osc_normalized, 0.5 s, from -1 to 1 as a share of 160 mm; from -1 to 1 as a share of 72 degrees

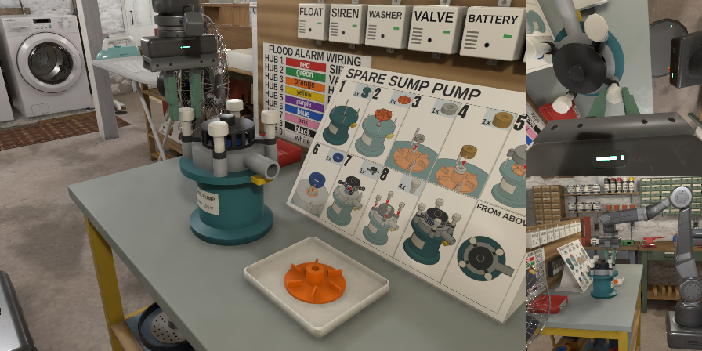R 473 -80 214, 0 0 -100, -99 14 0, 28. Base. Camera 156 -691 396, 57 72 -41, 78 -62 -1

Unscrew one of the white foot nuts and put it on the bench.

[-0.001, 0.001, -0.005, 0.000, -0.001, 0.825, 0.67, 0.000, 0.000, 0.000]
